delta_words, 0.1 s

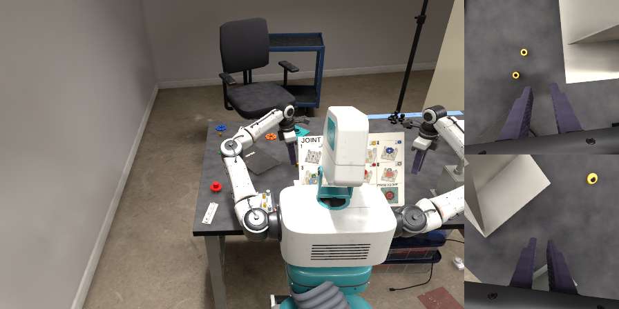R 713 887 1088, 0 100 0, 74 0 68, 18. L 224 908 1228, 17 99 -1, 3 -1 -100, 30. Base. Camera 990, -3 57 82, 100 6 0

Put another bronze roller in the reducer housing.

R right 0 tipaway 0 L right 52 down 6 away 18 tipaway 1 cw 2 B500500500
